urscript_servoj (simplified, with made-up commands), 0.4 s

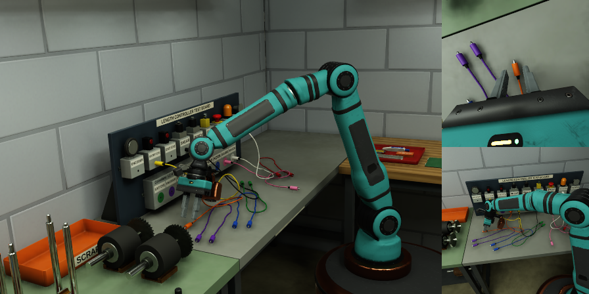R joints -57 14 102 22 47 125, 424 681 44, -7 41 -91, 99 16 0, 32. Camera -695 1761 668, 64 -72 -25, -75 -65 -5
servoj([-0.9994, 0.2364, 1.7839, 0.3917, 0.8264, 2.1874])
rq_move(182)

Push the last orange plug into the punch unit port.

servoj([-0.9962, 0.2485, 1.7905, 0.4096, 0.8244, 2.1352])
